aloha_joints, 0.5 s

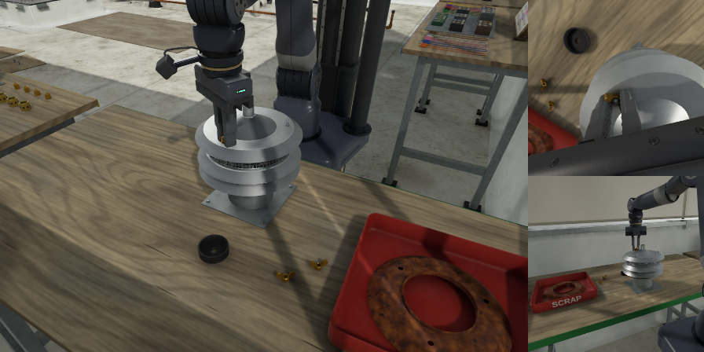R joints -16 26 70 0 84 34, 502 128 191, -1 -1 -100, -30 -95 1, 14. Torso joints 424. Base. Camera 891 510 507, -64 -49 -60, -61 79 0
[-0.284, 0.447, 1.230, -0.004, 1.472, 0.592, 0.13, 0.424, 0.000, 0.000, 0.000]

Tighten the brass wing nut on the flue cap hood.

[-0.283, 0.443, 1.234, 0.000, 1.463, 0.645, 0.00, 0.424, 0.000, 0.000, 0.000]
